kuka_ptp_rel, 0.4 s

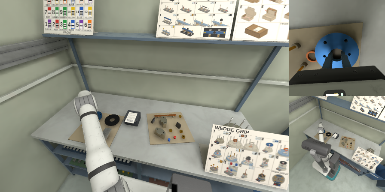R joints 48 69 52 0 60 132, 542 -541 35, -1 0 -100, 0 -100 0, 24. Torso joints 592. Base. Head -77 36. Camera -57 64 780, 18 -79 -59, -98 -22 0

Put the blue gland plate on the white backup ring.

PTP_REL {A1 0.22, A2 -5.66, A3 0.53, A4 0.01, A5 5.12, A6 -0.23}
GRIP(34.1)
